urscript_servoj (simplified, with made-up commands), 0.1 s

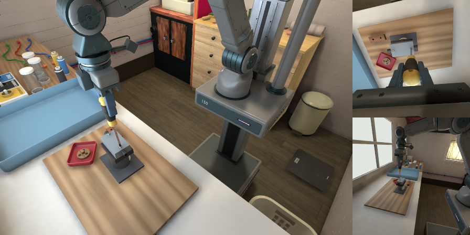R joints 5 29 -3 77 2 73 -1, 619 -70 290, 1 1 -100, 13 99 1, 29. Torso joints 528. Camera 793 328 616, -54 -50 -67, -68 74 0
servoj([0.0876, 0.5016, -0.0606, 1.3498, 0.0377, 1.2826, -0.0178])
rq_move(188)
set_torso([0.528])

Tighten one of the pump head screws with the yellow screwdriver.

servoj([0.0168, 0.5108, -0.1681, 1.3490, 0.0908, 1.2871, 0.4728])
rq_move(209)
